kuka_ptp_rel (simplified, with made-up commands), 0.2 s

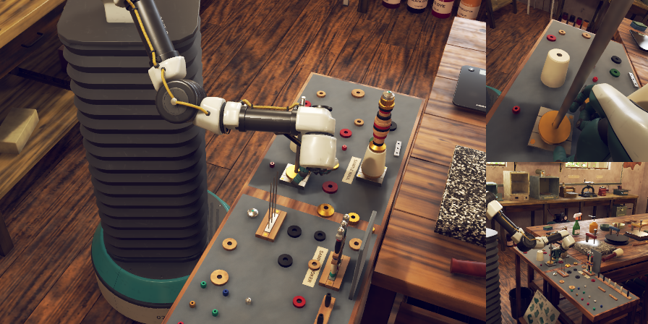R joints 20 38 71 76 -95 -59, 408 -383 886, -27 18 -95, 55 84 0, 36, tips 15 12 112, 15 82 114, 6 44 73, -10 41 65, -22 40 58. Torso joints 451. Base. Camera 242 -1447 1895, 1 74 -67, 100 -1 1

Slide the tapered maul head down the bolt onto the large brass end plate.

PTP_REL {A1 3.77, A2 -0.97, A3 1.10, A4 -2.96, A5 -1.41, A6 6.27}
GRIP(31.0)
SET_thumb({thumb_x 0.0, thumb_y 0.4, thumb_z 0.9})
SET_index({index_x 0.0, index_y -0.4, index_z 0.0})
SET_middle({middle_x 0.0, middle_y -0.7, middle_z -1.1})
SET_ring({ring_x 0.0, ring_y 0.1, ring_z -1.1})
